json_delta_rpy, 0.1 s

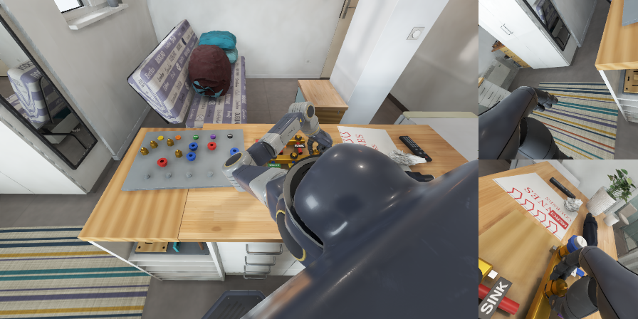R 249 -679 986, 0 0 -100, -72 -69 0, 20, tips 11 31 123, 24 63 125, 7 69 125, -10 43 56, -22 42 51. L 422 328 1065, 0 0 -100, -100 0 0, 96, tips 15 12 123, 21 -106 124, 4 -106 125, -13 -107 122, -28 -104 102. Base. Head -45 48. Camera 91 -58 1550, 47 -47 -74, -71 -71 0

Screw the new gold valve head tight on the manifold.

{"right": {"rotation": {"roll": -0.2, "pitch": 0.0, "yaw": -2.2}, "grip": 0.05}, "left": {"position": {"x": -0.2, "y": -0.3, "z": 0.2}}}
